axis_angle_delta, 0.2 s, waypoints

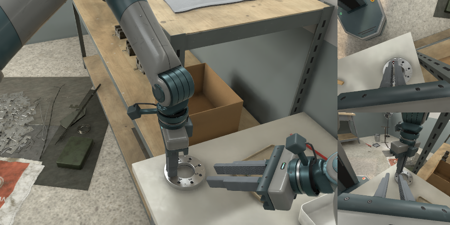R 549 114 979, -53 68 -50, 79 62 0, 30. L 497 239 887, 0 0 -100, 21 98 0, 7. Camera 280 -255 1518, 30 71 -63, 92 -39 0

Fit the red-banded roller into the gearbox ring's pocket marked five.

right position: 0.0 0.0 0.0
left position: 0.0 -0.1 -0.5; rotation: -0.03 0.05 -1.00 1.8; gripper: 0.0
